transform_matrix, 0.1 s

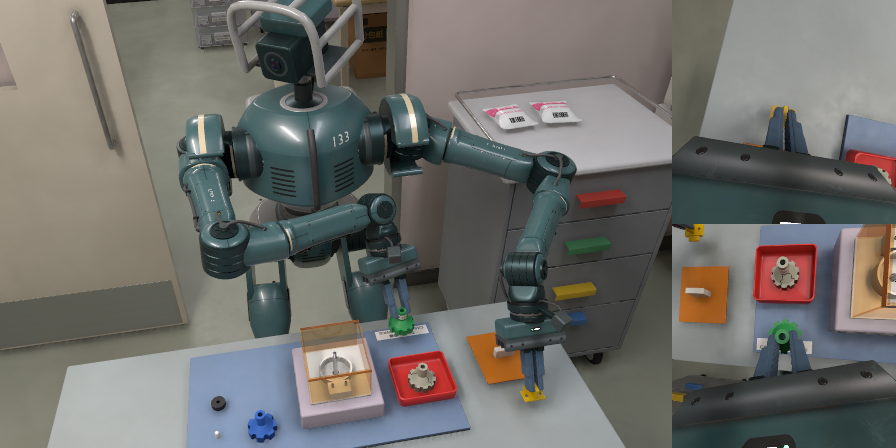R 366 130 87, 46 13 -88, 26 -97 -1, 16. L 564 327 59, 52 0 -86, 0 -100 1, 5. Base. Camera 1170 -105 927, -79 11 -60, 17 99 -3
right matrix: 0.847 0.261 0.463 0.366 0.224 -0.965 0.133 0.130 0.482 -0.009 -0.876 0.087; gripper: 0.016
left matrix: 0.856 0.004 0.517 0.564 0.006 -1.000 -0.003 0.327 0.517 0.006 -0.856 0.059; gripper: 0.005
base: 0.000 0.000 0.000

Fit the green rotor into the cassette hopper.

right matrix: 0.848 0.260 0.462 0.368 0.225 -0.966 0.131 0.127 0.480 -0.007 -0.877 0.142; gripper: 0.000
left matrix: 0.856 0.003 0.516 0.564 0.006 -1.000 -0.003 0.327 0.516 0.006 -0.856 0.059; gripper: 0.000
